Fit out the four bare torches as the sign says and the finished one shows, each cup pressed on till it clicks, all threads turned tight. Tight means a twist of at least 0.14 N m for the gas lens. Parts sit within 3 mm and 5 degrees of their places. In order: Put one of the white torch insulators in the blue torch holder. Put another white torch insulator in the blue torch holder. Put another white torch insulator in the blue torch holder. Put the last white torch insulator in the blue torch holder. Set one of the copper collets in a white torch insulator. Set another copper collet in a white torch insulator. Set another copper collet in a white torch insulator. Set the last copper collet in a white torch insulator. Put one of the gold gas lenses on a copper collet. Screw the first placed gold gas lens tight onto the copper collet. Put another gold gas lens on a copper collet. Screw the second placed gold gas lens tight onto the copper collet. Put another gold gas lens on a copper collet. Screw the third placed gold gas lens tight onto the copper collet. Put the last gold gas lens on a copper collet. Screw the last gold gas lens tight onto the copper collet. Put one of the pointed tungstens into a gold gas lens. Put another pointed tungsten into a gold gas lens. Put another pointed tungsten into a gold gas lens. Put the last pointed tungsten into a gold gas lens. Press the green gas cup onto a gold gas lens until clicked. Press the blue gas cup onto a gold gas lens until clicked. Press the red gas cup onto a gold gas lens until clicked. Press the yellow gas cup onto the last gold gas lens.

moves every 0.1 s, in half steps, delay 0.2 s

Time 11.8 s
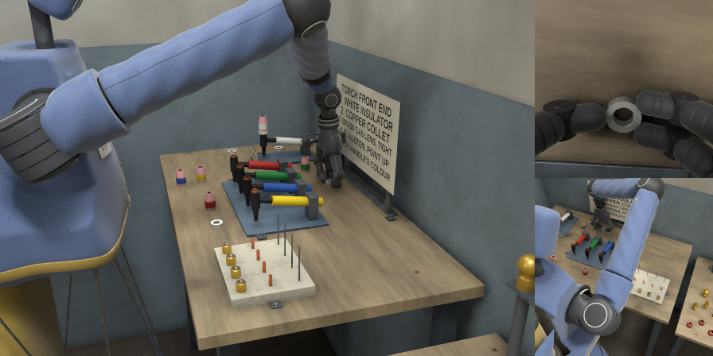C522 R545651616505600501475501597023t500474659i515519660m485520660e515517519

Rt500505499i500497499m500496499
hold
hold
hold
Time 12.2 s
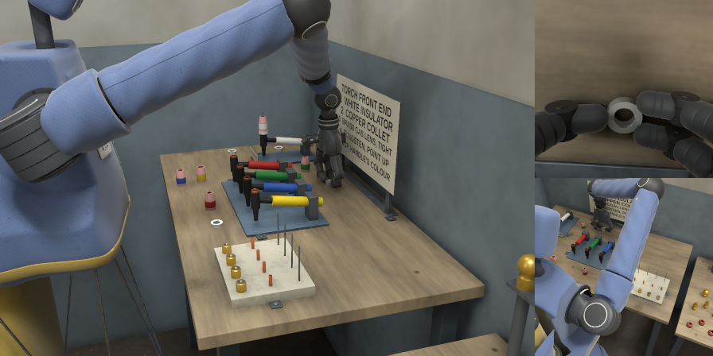C522 R545651616505600501475501597021t500476658i515519660m485520660e515517519

R498482502i500496498m500495498
R496464500
R489440493
R477424484e484454477
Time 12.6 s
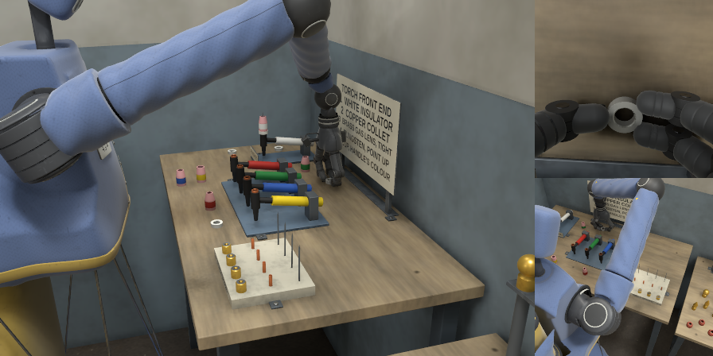C522 R545648616506600501475501597021t500476659i515519660m485520660e514515519

R462416473t500505498e481444462
R449422460i500495498m500494498e482446452
R440430453m500494497e485452444
R434436448e485456441
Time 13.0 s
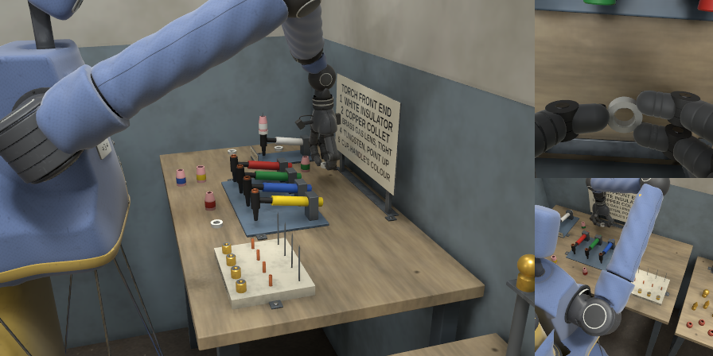C522 R539634612506600501475500597021t500476659i515519660m485520660e511506513

R428444446e483458438
R427450442
R423456441
R423460439
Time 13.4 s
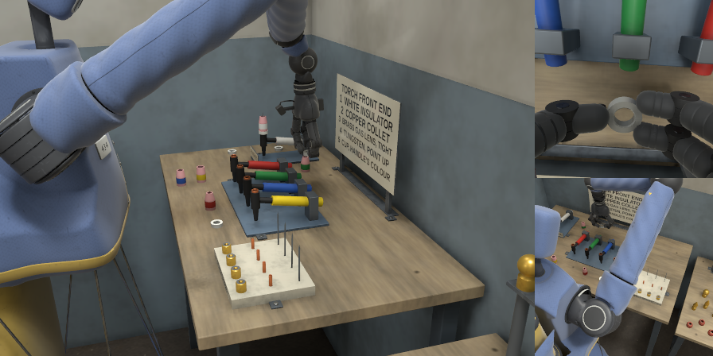C522 R523620599507600501475500597021t500476659i515519660m485519660e506493496

R421466439e483472440
R419468439e479472442
R417474437e481478442
R419482437e485484442
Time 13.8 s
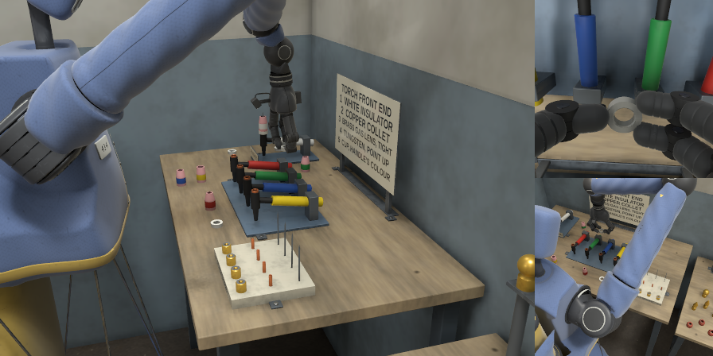C522 R509613587507600501475500597021t500476659i515519660m485519660e503488485

R423492439e488490449
R428502446e494498457
R447514461e502506474
R470522479e509514489
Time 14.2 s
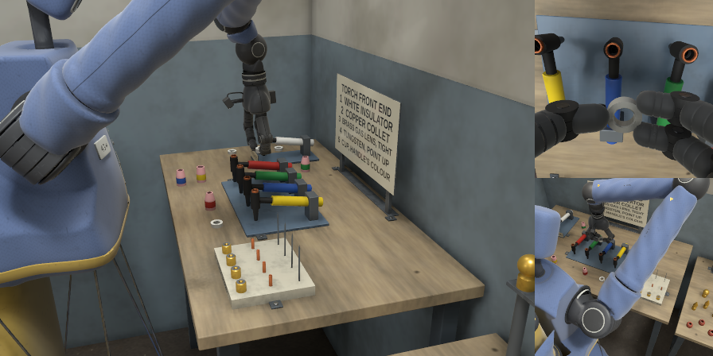C522 R492610574507600501475500597021t500476659i515519660m485519660e499483473

R487516493
R494506499
R496498502
hold
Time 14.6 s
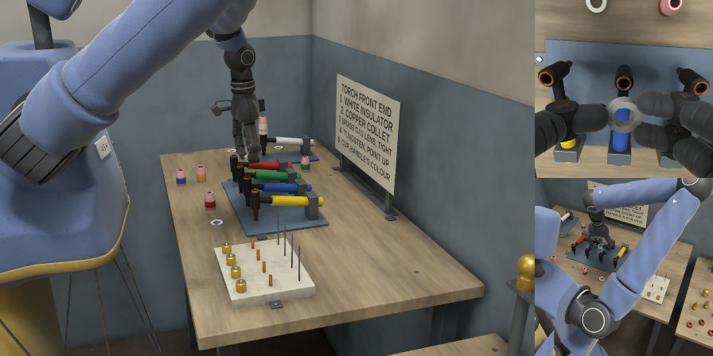C522 R487614569506600501475501597021t500476659i515519660m485519660e499484470

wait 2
R494512499
R490526497
R488540497
R488544497
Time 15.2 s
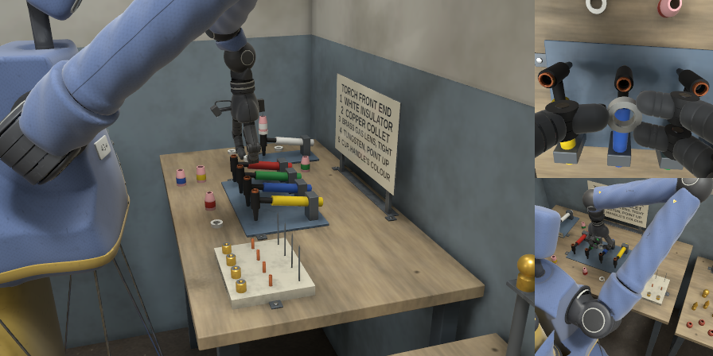C522 R486616569506600501475501597021t500476659i515519660m485519660e500486470

R492536499
R496524500e511514507
R496518500e507510507
R496512502
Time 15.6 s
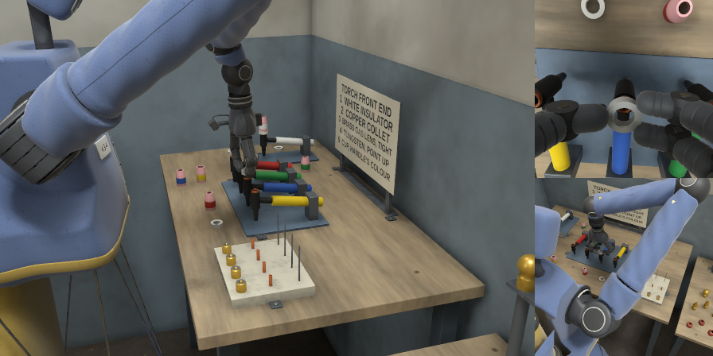C522 R485624568505600501475501597021t500476659i515519660m485519660e504490473

R498506502
R498502502
hold
hold
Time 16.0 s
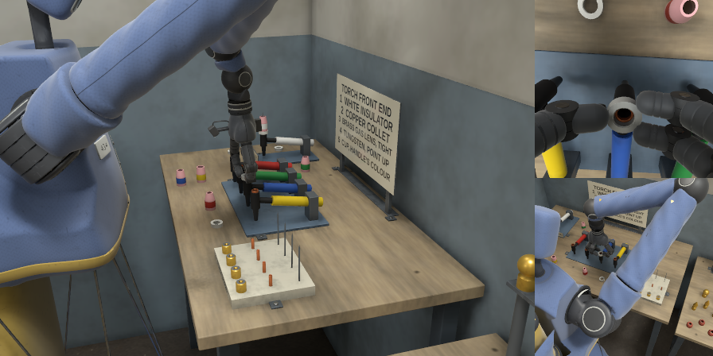C522 R484626568505600501475501597021t500476659i515519660m485519660e505491474

R498498502
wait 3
Rt500503499i500497498m500496498
Rt500501500i500499500m500499500
Rt500499500i500501500m500501500
Rt500497500i500503500m500503500
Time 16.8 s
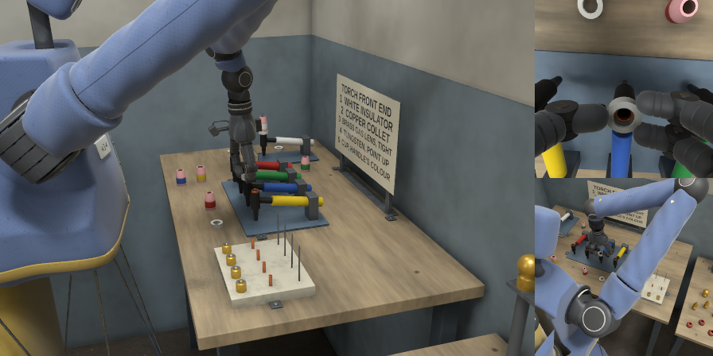C522 R484626568505600501475501597021t500476659i515519660m485519660e505491474

Rt500496500i500504500m500504500
Rt500496500i500505500m500504500
Rt500498500i500505500m500505500
Rt500500499m500503500
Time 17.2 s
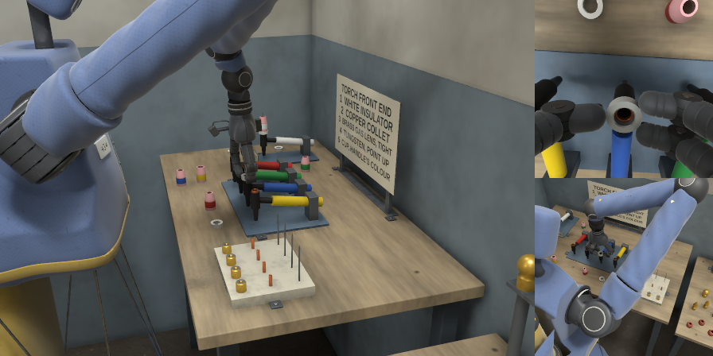C522 R484626568505600501475501597028t500472659i515523660m485523660e505491474

Rt500501500
hold
R498494502
R498484502
R498472500t500495500i500505500m500505500
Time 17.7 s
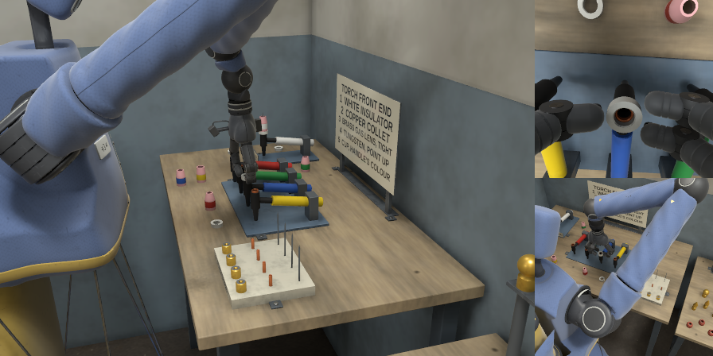C522 R484626568505600501475501597031t500472659i515526660m485526661e505491474

R498458502
R498452502t500496500
R498460502
R498472502e487484491
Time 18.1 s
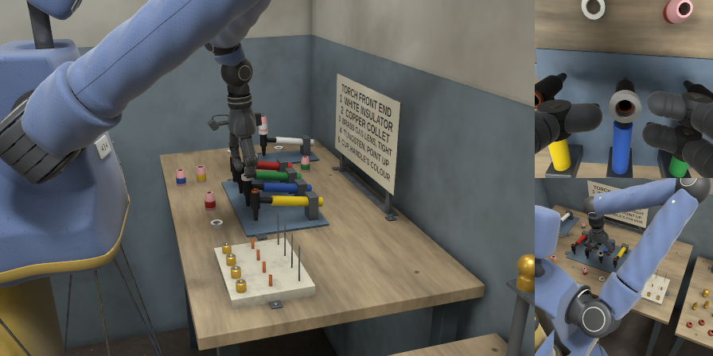C522 R484621568506600501475501597038t500469659i515529660m485529661e503488472

hold
hold
hold
hold
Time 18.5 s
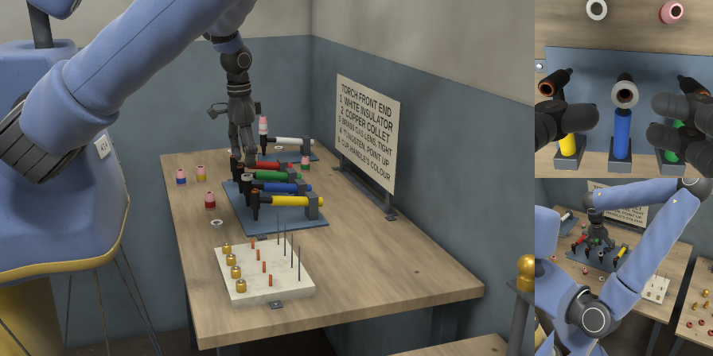C522 R484615568506600501475501597041t500468659i515531660m485531661e500485470

B499502501
B495510505
B488523510
B482536516
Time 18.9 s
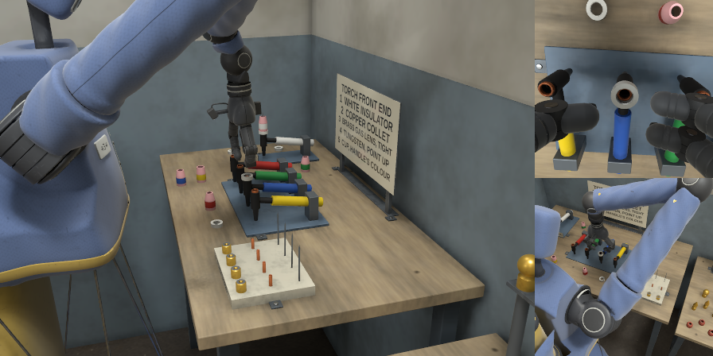C522 R484615568505600501475501597041t500468659i515531660m485531661e500485470

B477546520
B474551522
B473552523
R501498494500502500500 B475549522
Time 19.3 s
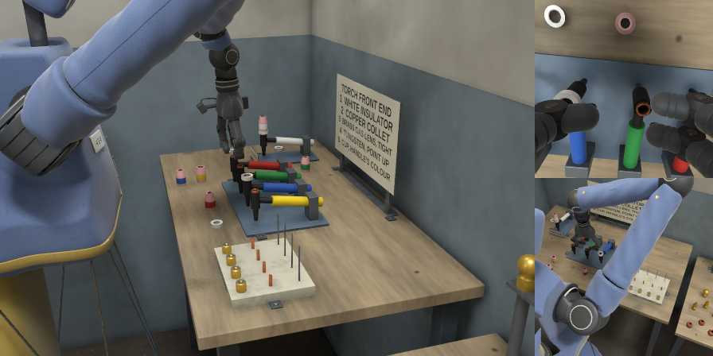C522 R471615591505600501470501595041t500468659i515531660m485531661e491484497

B478542519
B484531514
B491517508
hold
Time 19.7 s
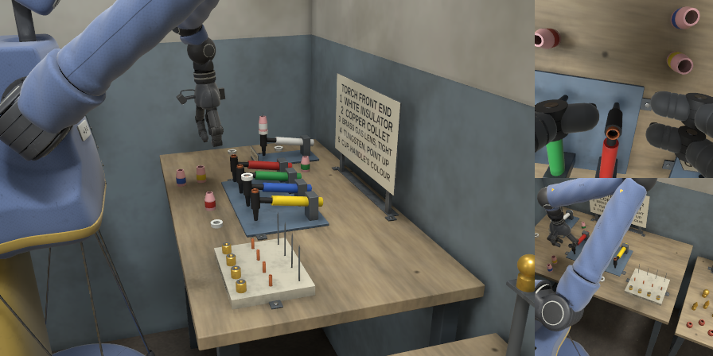C522 R455615614505600501465501594041t500468659i515531660m485531661e481485519

hold
hold
hold
hold
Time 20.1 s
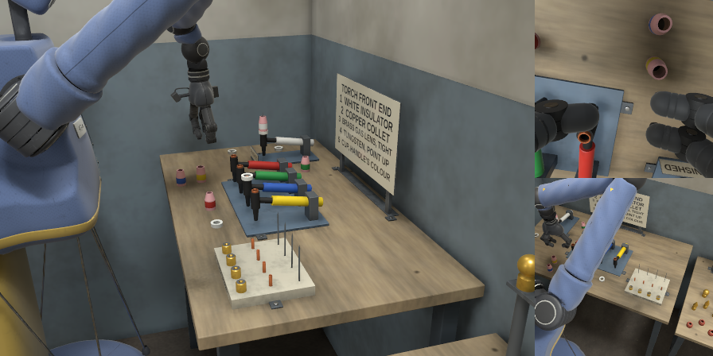C522 R454615617505600501464501593041t500468659i515531660m485531661e480485521

hold
hold
hold
R507496515500494500500
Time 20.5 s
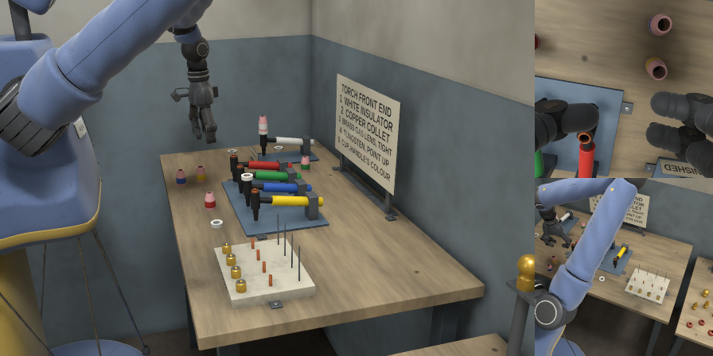C522 R453615617505600501464501593041t500468659i515531660m485531661e480485521

R517492534498488500500
R531484557496480498500
R544476574496474498500e490490551
R549470583496470498500e485486559
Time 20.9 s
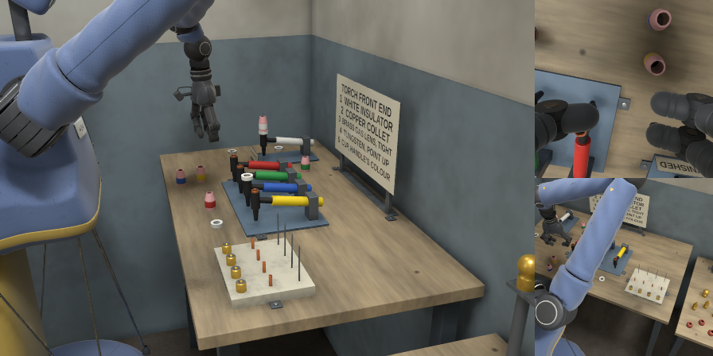C522 R456614621505600501458502591041t500468659i515531660m485531661e480484526

R553470585496468498500e483486563
R553470587496468498500e482490567
R555472587496468498500e480492571
R555476589496468498500e478494574
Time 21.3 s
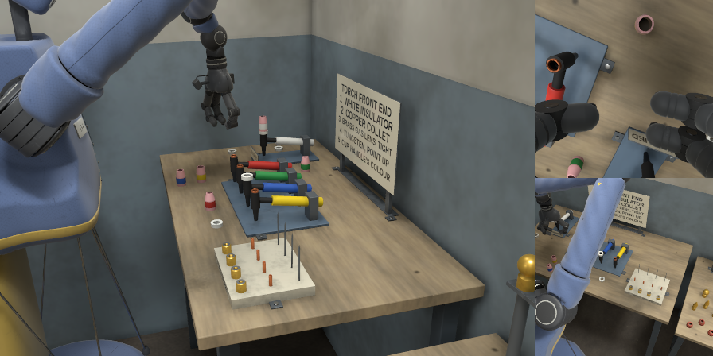C522 R468608639506600498439505579041t500468659i515531660m485531661e476481541

R555480589498470498500e475496578
R555484589498470498500
R555488589496468498500
R555496589496468498500
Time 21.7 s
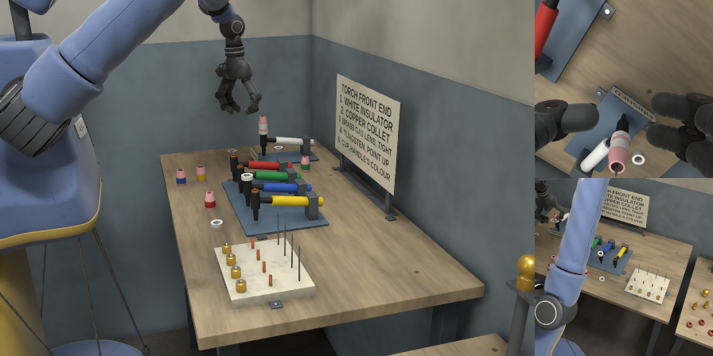C522 R479604655506600497424507565041t500468659i515531660m485531661e472480553

R554504591496468498500e470518596
R555514589496468498500e470526598
R553526587496468498500e474536598
R549542581496468498500e482550593
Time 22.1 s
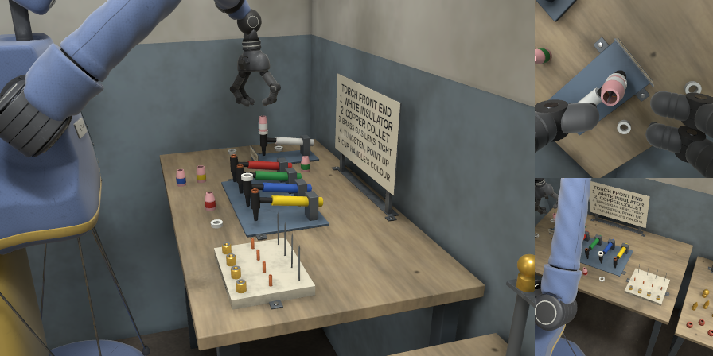C522 R493604676507600495410509542041t500468659i515531660m485531661e464484578

R544558572498468498500e507576585
R537574559498468498500e530598567
R528588545496470498500e535604555
R518594530496476498500e532594543
